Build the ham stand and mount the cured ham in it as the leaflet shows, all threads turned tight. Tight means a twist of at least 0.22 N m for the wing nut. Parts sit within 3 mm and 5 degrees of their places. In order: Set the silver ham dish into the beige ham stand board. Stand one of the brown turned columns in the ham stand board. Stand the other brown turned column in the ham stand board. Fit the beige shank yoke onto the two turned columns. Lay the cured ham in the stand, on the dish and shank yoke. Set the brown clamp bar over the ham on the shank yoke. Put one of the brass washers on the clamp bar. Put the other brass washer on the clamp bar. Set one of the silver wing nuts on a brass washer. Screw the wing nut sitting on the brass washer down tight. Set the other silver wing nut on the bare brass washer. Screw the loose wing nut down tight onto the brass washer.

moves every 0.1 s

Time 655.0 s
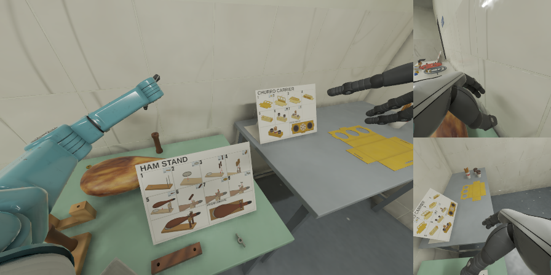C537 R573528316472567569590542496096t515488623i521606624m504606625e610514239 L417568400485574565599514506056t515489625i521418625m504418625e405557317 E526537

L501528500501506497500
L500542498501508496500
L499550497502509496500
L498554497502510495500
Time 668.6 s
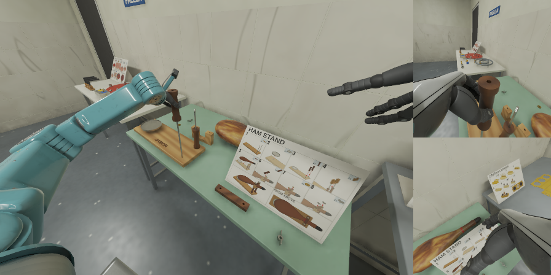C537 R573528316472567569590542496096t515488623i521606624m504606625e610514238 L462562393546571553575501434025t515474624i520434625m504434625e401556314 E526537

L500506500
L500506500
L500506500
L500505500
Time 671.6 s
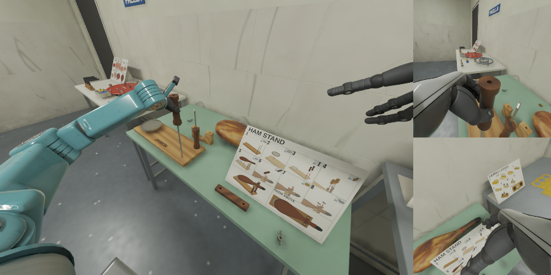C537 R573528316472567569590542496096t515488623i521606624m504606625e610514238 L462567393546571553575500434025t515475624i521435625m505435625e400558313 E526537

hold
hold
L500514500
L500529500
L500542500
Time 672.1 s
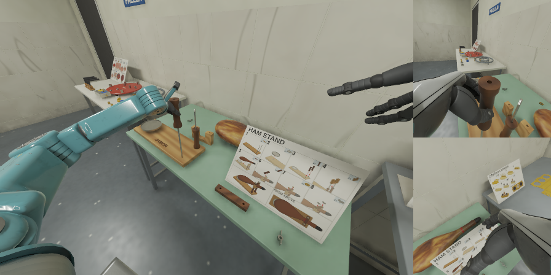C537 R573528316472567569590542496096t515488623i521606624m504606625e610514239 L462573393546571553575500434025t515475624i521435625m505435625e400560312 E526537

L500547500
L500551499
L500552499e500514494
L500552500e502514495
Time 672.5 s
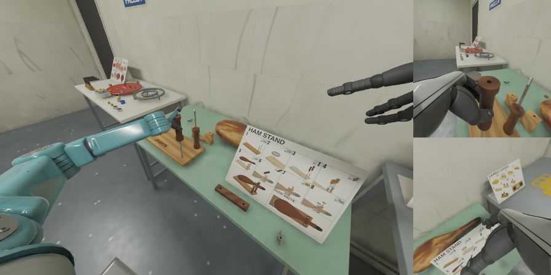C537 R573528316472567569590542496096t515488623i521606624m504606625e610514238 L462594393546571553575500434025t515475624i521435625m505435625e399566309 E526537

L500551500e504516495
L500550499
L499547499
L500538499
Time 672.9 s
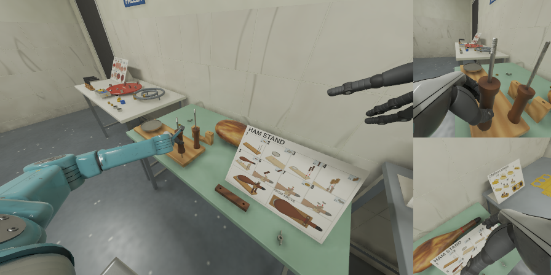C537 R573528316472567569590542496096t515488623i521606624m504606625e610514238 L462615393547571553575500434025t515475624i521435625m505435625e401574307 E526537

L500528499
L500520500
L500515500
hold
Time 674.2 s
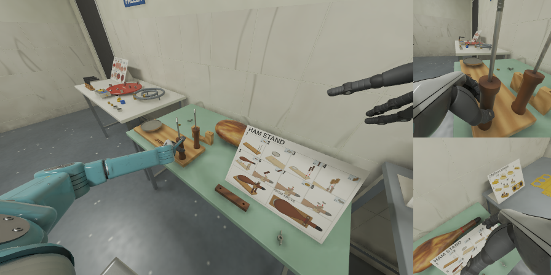C537 R573528316472567569590542496096t515488623i521606624m504606625e610515239 L462625393546571553575500434029t516477624i521432625m505433625e403578306 E526537

Lt500506500i500493500m500492500
Lt499510500i500488500m500488500
Lt499510500i500488500m500488500
hold
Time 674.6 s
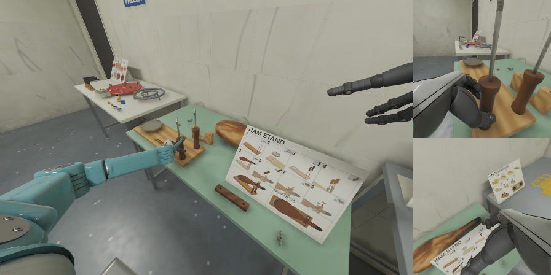C537 R573528316472567569590542496096t515488623i521606624m504606625e610514239 L462625393546571553575500434049t515485624i521422625m505422625e403578306 E526537

Li500496500
hold
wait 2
L499498499
L494491494
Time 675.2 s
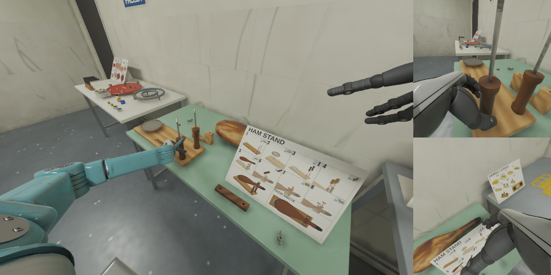C537 R573528316472567569590542496096t515488623i521606624m504606625e610514238 L462625393546571553575500434055t515489624i521418625m504418625e403578305 E526537

L489483487e482485496
L485476482e476478494
L483473479
L483474480
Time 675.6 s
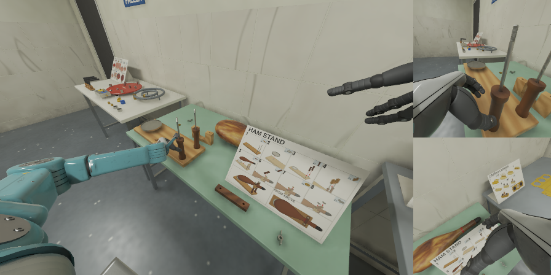C537 R573528316472567569590542496096t515488623i521606624m504606625e610514238 L456616386546571553575501434056t515489624i521418625m505418625e394570303 E526537

L486479484
L492487491
hold
hold
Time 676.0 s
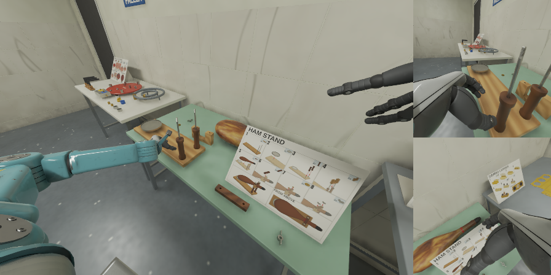C537 R573528316472567569590542496096t515488623i521606624m504606625e610515239 L452610381546571553575500434056t515489624i521418625m505418625e389564300 E526537

hold
hold
B500501500
B502506499
B504512497
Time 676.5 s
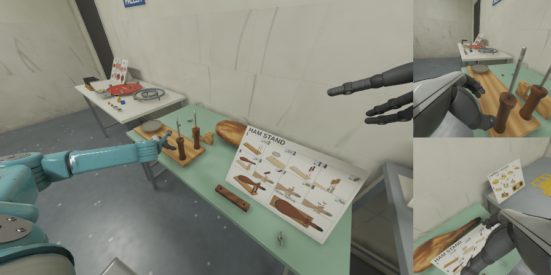C537 R573528316472566569590543496096t515488623i521606624m504606625e610515239 L452609382546571553575501434056t515489624i521418625m505418625e389565300 E526537

B506519495
B507525494
B509530493
B511536492
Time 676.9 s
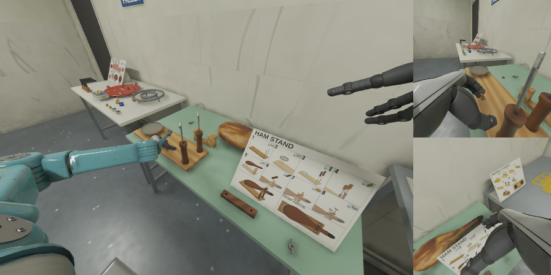C537 R573528316472566569590543496096t515488623i521606624m504606625e611515238 L452610382546571553575500434056t515489624i521418625m505418625e390565299 E526537

B512541491
B514546489
B515550488
B517554487
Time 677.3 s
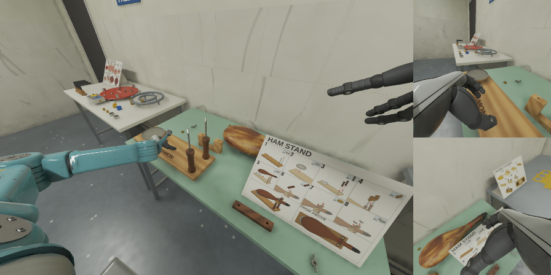C537 R573528316472566569590543496096t515488623i521606624m504606625e612515237 L452610382546571553575500434056t515489624i521418625m505418625e390565298 E526537

B518558487
B519561486
B519564485
B520566485
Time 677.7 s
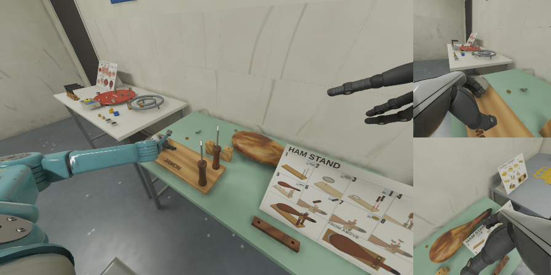C537 R573528316472566569590543496096t515488623i521606624m504606625e613515237 L452610382546571553575500434056t515489624i521418625m505418625e391565297 E526537

B520567485
B521567484
B521568484
B521568484
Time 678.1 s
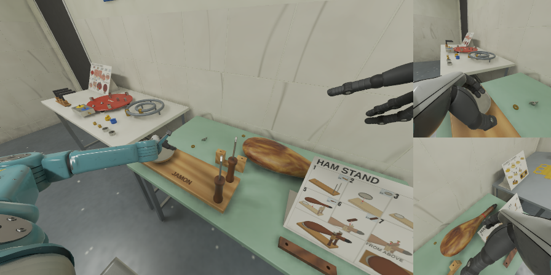C537 R573528316472567569590543496096t515488623i521606624m504606625e613514237 L452610381546571553575500434056t515489624i521418625m505418625e391565297 E526537

B521567484
B520565485
B519563486
B519560486
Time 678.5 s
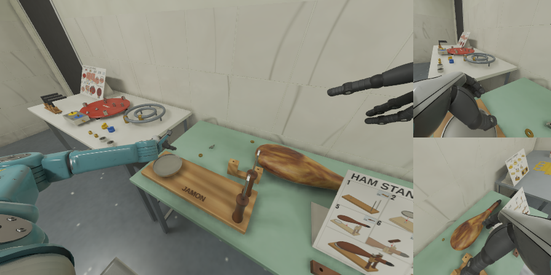C537 R573528316472567569590542496096t515488623i521606624m504606625e613515237 L452610381546571553575500434056t515489624i521418625m505418625e391565298 E526537

B518558486
B517554487
B515550489
B513545490
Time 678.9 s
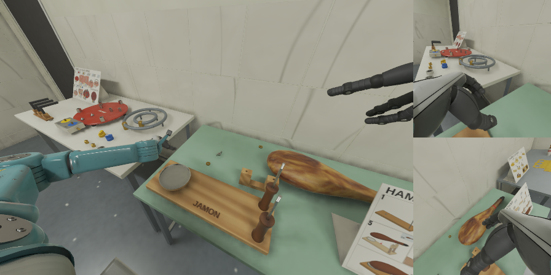C537 R573528316472567569590542496096t515488623i521606624m504606625e612514237 L452610381546571553575500434056t515489624i521418625m505418625e390564298 E526537

B512541490
B511536491
B509530493
B507524495
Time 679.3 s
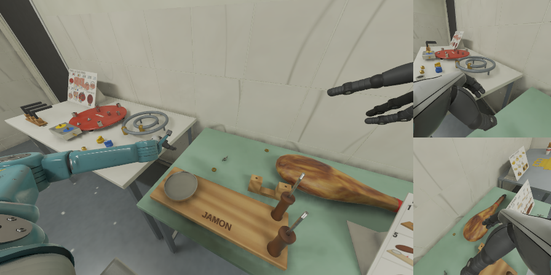C537 R573528316472567569590542496096t515488623i521606624m504606625e611514237 L452610381547571553575500434056t515489624i521418625m505418625e390564299 E526537

B505518496
B504511497
B502505499
hold
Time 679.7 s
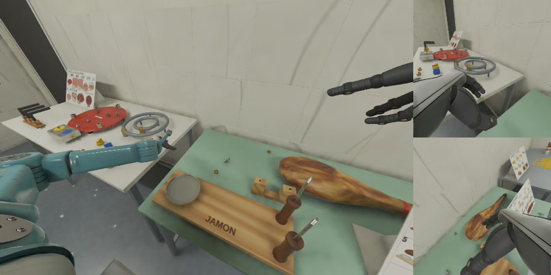C537 R573528316472567569590542496096t515488623i521606624m504606625e610514238 L452610381546571553575500434056t515489624i521418625m505418625e389564300 E526537

hold
hold
hold
L512501496500504501500t500498500i500501500m500501500
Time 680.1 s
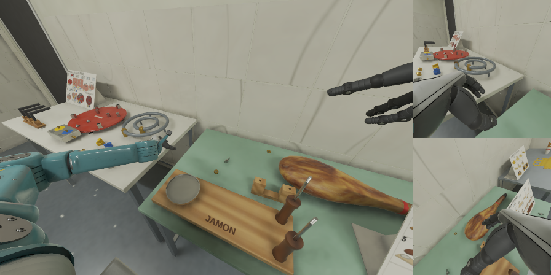C537 R573528316472567569590542496096t515488623i521606624m504606625e610514238 L452610381546571553575500434056t515489624i521418625m505418625e389564300 E526537

L524500492499509502500t500496500i500502500
L536500488499514502500t501491500i500505500m500502500
L542501486499516503500t500498500i500501500m500501500
L546502485499517503500t500493500i500504500m500503500
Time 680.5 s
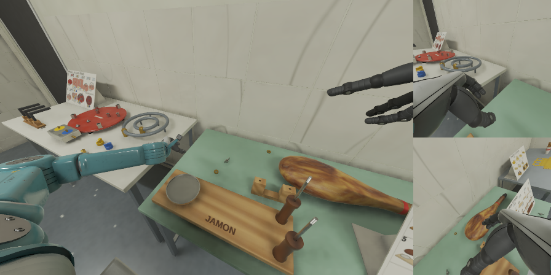C537 R573528316472567569590542496096t515488623i521606624m504606625e610514239 L466610376552573544562502422047t515483624i521421625m505419625e392568302 E526537

L547501484499518503500t500503500i500499500m500501500e516509510
L548501484499518503500t500503500e517508511
L548500485499518503500i500499500
L548501485499518503500
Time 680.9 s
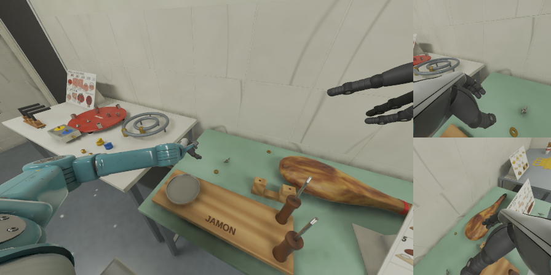C537 R573528316472567569590542496096t515488623i521606624m504606625e610514239 L489611368558577526537503407049t515485624i521421625m505421625e400572307 E526537

L548501484499518503500
L548500484499518503500
L548501484499518503500e527504513
L548501485499518503500e529502514
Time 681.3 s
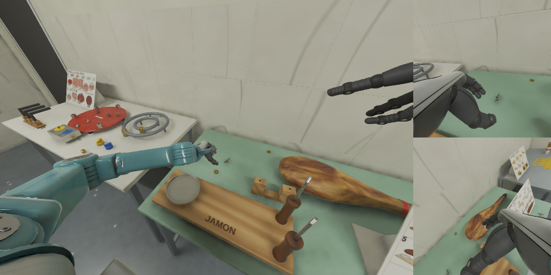C537 R573528316472567569590542496096t515488623i521606624m504606625e610515239 L509611361559580510511503401050t515485624i521421625m505421625e411576312 E526537

L548500485499518503500e531502513
L548501484499518503500e533501512
L548501484499518503500
L548500485499518503500
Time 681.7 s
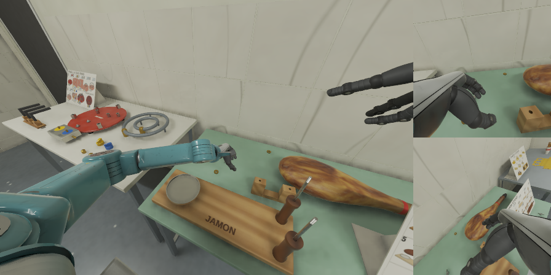C537 R573528316472567569590542496096t515488623i521606624m504606625e610515239 L527612355556583495488502401050t515485624i521421625m505421625e425577317 E526537

L546500486499517503500
L536500488499513503500
L525500491500509502500
L515500495500506501500
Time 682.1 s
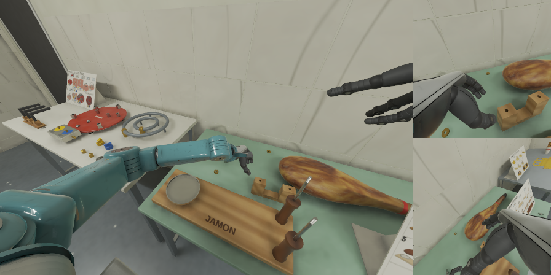C537 R573528316472567569590542496096t515488623i521606624m504606625e610515239 L543612349550585483468500405050t515486624i521421625m505421625e438576320 E526537

L509501497
L505500499500502500500
L503500499
hold
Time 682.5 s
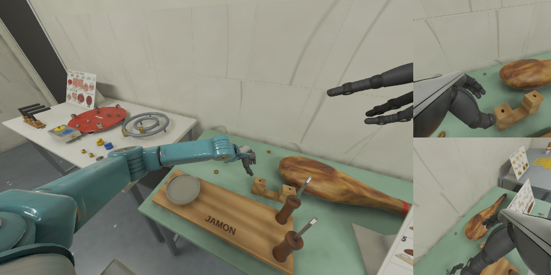C537 R573528316472567569590542496096t515488623i521606624m504606625e610515239 L545612348549585482465500406050t515486624i521421625m505421625e440576320 E526537

L500500500
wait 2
L505509498e504501500
L510518496
L514524494
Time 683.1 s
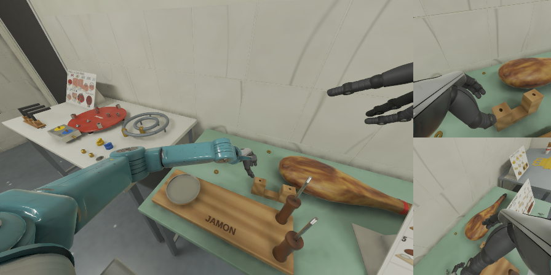C537 R573528316472567569590542496096t515488623i521606624m504606625e610515239 L547616347549585482465500406050t515486624i521421625m505421625e442576320 E526537

L516526494
L516527494
L515526494
L512522495
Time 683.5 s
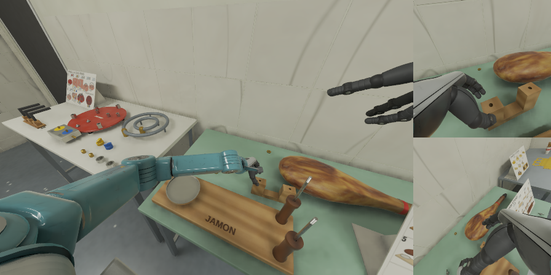C537 R573528316472567569590542496096t515488623i521606624m504606625e610514239 L554627345549585481465500406050t515486624i521421625m505421625e449582316 E526537

L510517496
L508513497
L506510497
L503506499
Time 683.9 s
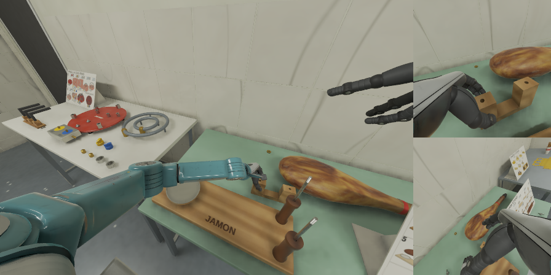C537 R573528316472567569590542496096t515488623i521606624m504606625e610514239 L557632343549585482465500406050t515486624i521421625m505421625e453585313 E526537

hold
L500500500500500499500
L500499500
hold
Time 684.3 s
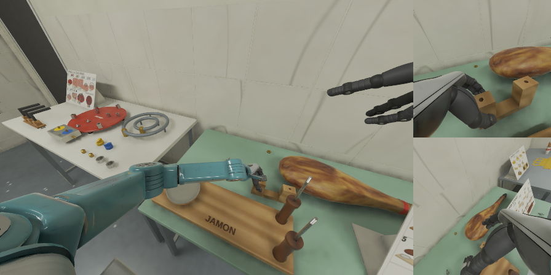C537 R573528316472567569590542496096t515488623i521606624m504606625e610515239 L558633343550585482465500406050t515486624i521421625m505421625e453585313 E526537

hold
Lt500497500i500503500m500503500
Lt500495500i500505500m500505500
Lt500495500i500505500
Lt500495500i500505500m500505500
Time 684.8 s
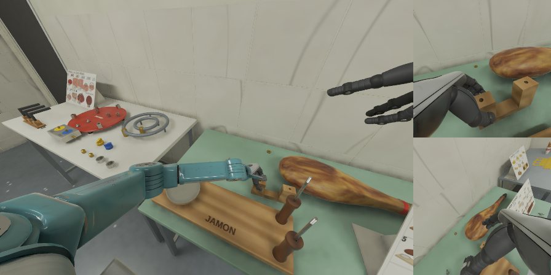C537 R573528316472567569590542496096t515488623i521606624m504606625e610515239 L558633343550585482465500406041t515481624i521426625m505425625e453585313 E526537

Lt500496500i500505500m500505500
Lt500496500i500505500m500505500
Lt500496500i500505500m500505500
Lt500496500i500505500m500505500
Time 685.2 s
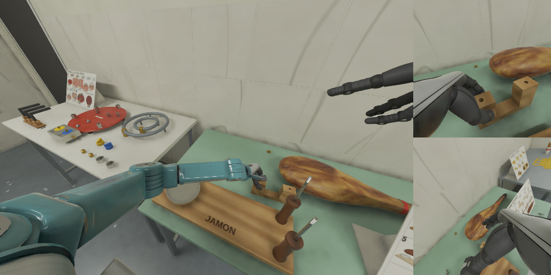C537 R573528316472567569590542496096t515488623i521606624m504606625e610515239 L558633343550585482465500406031t515477624i521431625m505431625e453585313 E526537

Lt500496500i500505500m499505500
Lt500495499i500504499m500501499
Lt501482495i499511497m500505498
Lt503470489i499518493m500508496
Lt503467487i499521492m500510496
Lt503467488i499522492m500512496
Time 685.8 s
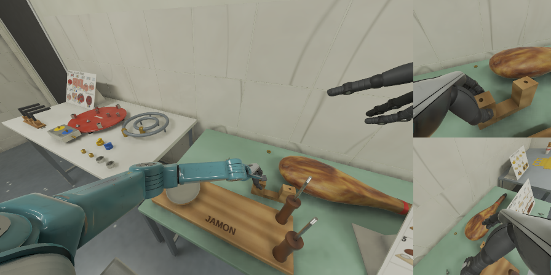C537 R573528316472567569590542496096t515488623i521606624m504606625e610515239 L558633343550585482465500406026t515474624i521433625m504433625e453585313 E526537

L500499500t503468488
L500491500
L500482500e498490507
L500475501
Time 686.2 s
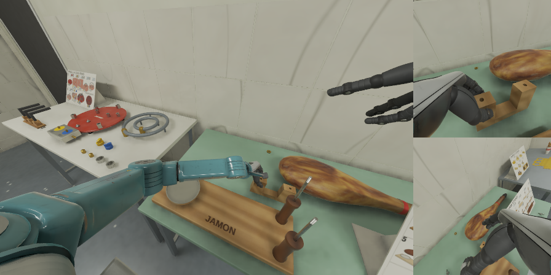C537 R573528316472567569590542496096t515488623i521606624m504606625e610515238 L557630343550585482465500406026t515474624i520434625m504433625e453584314 E526537

L500473500
L500473500
L500477500
L500486500
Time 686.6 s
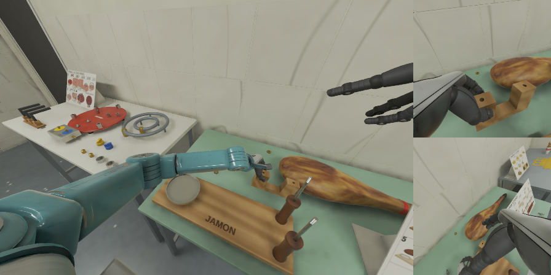C537 R573528316472567569590542496096t515488623i521606624m504606625e610515239 L558618343550585482465500406026t515474624i520434625m504433625e452580317 E526537

L500495500
hold
hold
L498487502500498500500
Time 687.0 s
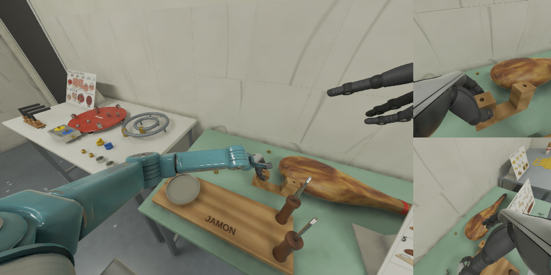C537 R573528316472567569590542496096t515488623i521606624m504606625e610515238 L557618343550585482465500406026t515474624i520434625m504433625e452579317 E526537

L495473504500495499500
L493459505500492499500e496486509
L491453506500491499500e497482510
L491449507500490498500e499480510
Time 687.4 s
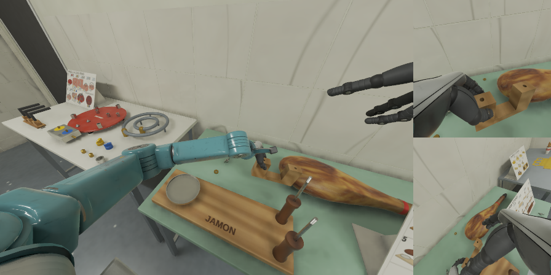C537 R573528316472567569590542496096t515488623i521606624m504606625e610515238 L554601346553584488476501403026t515474624i520434625m504433625e451574320 E526537

L491448507500490498500e501480509
L491448507500490499500e503479509
L491448507500490499500e505477508
L491447507500490498500e506475507
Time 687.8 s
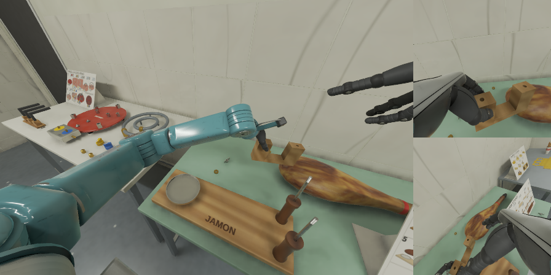C537 R573528316472567569590542496096t515488623i521606624m504606625e610514238 L550579349556583496492501400026t515474624i520434625m504433625e451565324 E526537

L491447507500489498500e507474506
L491449506500490499500e510474505
L492451506500491499500e510473504
L493457506500492499500e508476503
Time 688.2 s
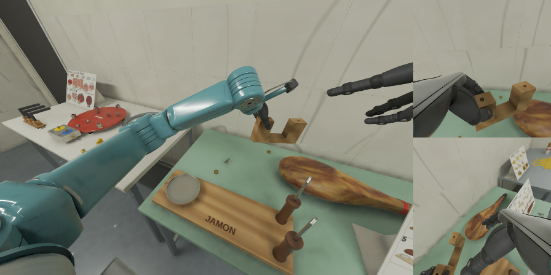C537 R573528316472567569590542496096t515488623i521606624m504606625e610515238 L547558352557582504506501400026t515474624i520434625m504433625e455554326 E526537

L494466505501493499500e507480502
L497481502500496499500
hold
hold
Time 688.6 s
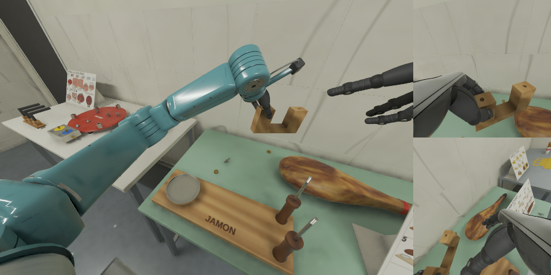C537 R573528316472567569590542496096t515488623i521606624m504606625e610514238 L546551353558581507511501401026t515474624i520434625m504433625e457549327 E526537

hold
B499498501
B497493504
Lt502468488 B494487508
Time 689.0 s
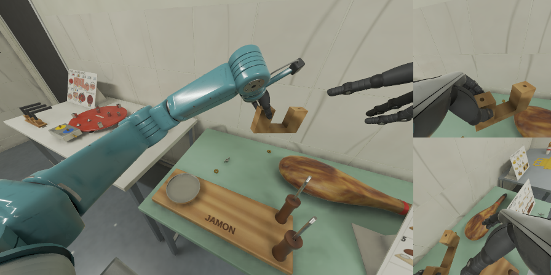C537 R573528316472567569590542496096t515488623i521606624m504606625e610514238 L546551353558581507511501401026t515474624i520434625m504433625e457549326 E526537

B490480512
B487473515
B484466519
B482460523
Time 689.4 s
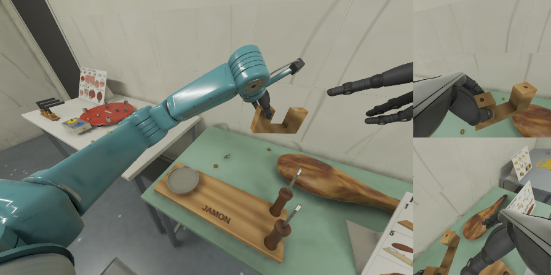C537 R573528316472567569590542496096t515488623i521606624m504606625e609514239 L546551353558581507511501401026t513474624i520434625m504433625e456549329 E526537

B480455526
B478451529
B476447531
B474443533
